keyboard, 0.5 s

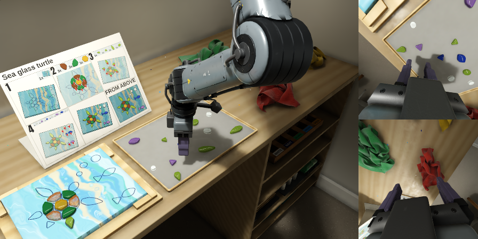R 336 454 1191, 0 100 0, 95 0 -30, 94. L 10 636 706, 0 100 0, 6 0 100, 36. Base. Camera 708, 0 61 80, 100 1 0

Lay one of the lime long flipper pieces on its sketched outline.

L> d64 f25 w52 q14
